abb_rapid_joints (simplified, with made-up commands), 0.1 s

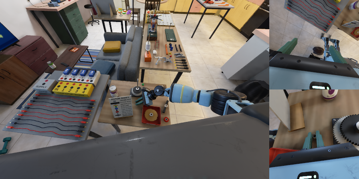R joints 74 37 -88 80 -68 34 -73, 479 -83 19, 4 74 -67, 100 -6 0, 14. L joints 43 118 7 117 126 -100 27, 309 430 510, 0 0 -100, 0 -100 0, 110. Torso joints 433. Base. Head -9 55. Camera 170 -12 652, 56 -9 -82, -16 -99 0
T_ROB_R: MoveAbsJ [74.1,36.5,-88.2,80.1,-67.5,34.0,-72.9], v10, fine, tool0;
T_ROB_R: g_MoveTo 14.3;
T_ROB_L: MoveAbsJ [42.6,117.9,6.6,117.0,126.4,-100.2,27.2], v10, fine, tool0;
T_ROB_L: g_MoveTo 110.0;
Set_torso [433.1];
Set_base [0.0,0.0,0.0];
Set_head [-9.4,55.1];

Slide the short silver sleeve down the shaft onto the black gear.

T_ROB_R: MoveAbsJ [76.6,38.4,-89.2,84.0,-69.0,33.9,-68.8], v200, fine, tool0;
T_ROB_R: g_MoveTo 9.7;
Set_base [0.0,-0.2,0.0];
